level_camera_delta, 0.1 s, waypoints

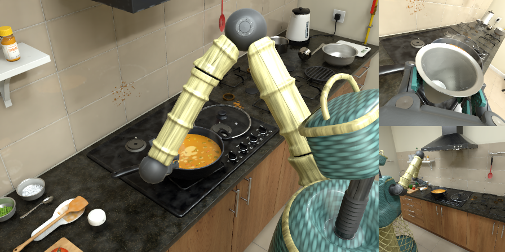R -99 900 1049, 7 55 83, 100 -1 -9, 69. Base. Camera 1098, -1 58 81, 100 1 0

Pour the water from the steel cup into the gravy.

R482503470508500499491 B500500500
